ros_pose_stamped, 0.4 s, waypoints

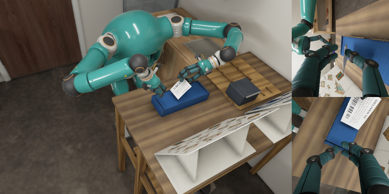R 469 -148 988, 4 47 -88, 91 36 23, 3, tips 0 -11 146, 12 10 147, -12 10 147. L 467 -5 1005, -25 -82 -52, 4 52 -85, 15, tips 0 19 145, 12 -14 147, -12 -13 146. Base. Camera 992 -602 1716, -54 40 -74, 53 84 7
right_pose: {position: {x: 0.4693, y: -0.1480, z: 0.9882}, orientation: {x: -0.525, y: -0.816, z: -0.215, w: 0.113}}
right_gripper: {position: 0.0035}
right_thumb: {thumb_x: 0.0000, thumb_y: -0.0108, thumb_z: 0.1457}
right_index: {index_x: 0.0115, index_y: 0.0097, index_z: 0.1467}
right_middle: {middle_x: -0.0115, middle_y: 0.0098, middle_z: 0.1468}
left_pose: {position: {x: 0.4667, y: -0.0053, z: 1.0051}, orientation: {x: -0.079, y: -0.867, z: 0.482, w: 0.098}}
left_gripper: {position: 0.0149}
left_thumb: {thumb_x: 0.0000, thumb_y: 0.0185, thumb_z: 0.1452}
left_index: {index_x: 0.0115, index_y: -0.0137, index_z: 0.1466}
left_middle: {middle_x: -0.0115, middle_y: -0.0133, middle_z: 0.1462}
base: {forward: 0.0000, left: 0.0000, turn_left: 0.000}

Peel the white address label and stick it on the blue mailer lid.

right_pose: {position: {x: 0.4710, y: -0.1314, z: 0.9771}, orientation: {x: -0.525, y: -0.816, z: -0.215, w: 0.113}}
right_thumb: {thumb_x: 0.0000, thumb_y: -0.0111, thumb_z: 0.1456}
right_index: {index_x: 0.0115, index_y: 0.0092, index_z: 0.1468}
right_middle: {middle_x: -0.0115, middle_y: 0.0096, middle_z: 0.1471}
left_pose: {position: {x: 0.4621, y: -0.0187, z: 0.9882}, orientation: {x: -0.108, y: -0.884, z: 0.445, w: 0.097}}
left_gripper: {position: 0.0124}
left_thumb: {thumb_x: 0.0000, thumb_y: 0.0155, thumb_z: 0.1462}
left_index: {index_x: 0.0115, index_y: -0.0129, index_z: 0.1466}
left_middle: {middle_x: -0.0115, middle_y: -0.0129, middle_z: 0.1463}
base: {forward: 0.0001, left: 0.0000, turn_left: 0.000}
